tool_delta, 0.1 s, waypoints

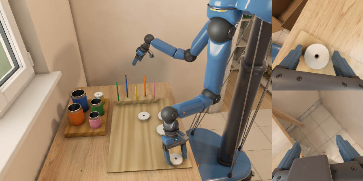R -31 703 1488, -45 87 18, 47 6 88, 94. L 150 804 617, 14 92 -36, -93 0 -36, 78. Base. Camera 1587, -3 55 83, 100 5 0

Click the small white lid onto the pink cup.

R501500500 L498500504500500500460 B500500500
